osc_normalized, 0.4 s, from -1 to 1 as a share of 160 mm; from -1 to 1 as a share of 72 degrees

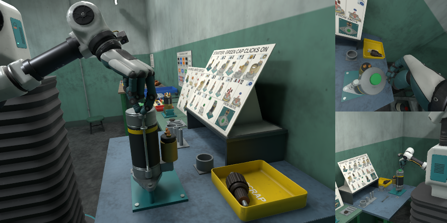R 489 -501 252, 1 0 -100, 81 -58 1, 0, tips 12 39 123, 23 50 124, 7 56 126, -10 42 57, -22 41 52. Base. Camera 460 -973 361, 18 95 -25, 98 -20 -7

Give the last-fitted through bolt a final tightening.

[0.006, 0.004, 0.002, 0.003, 0.002, -0.506, 1.00, -0.002, -0.039, 0.014, 0.009, 0.022, 0.012, -0.003, 0.012, 0.007, 0.002, 0.002, 0.007, 0.000, 0.000, 0.000, 0.000, 0.000, -0.001]
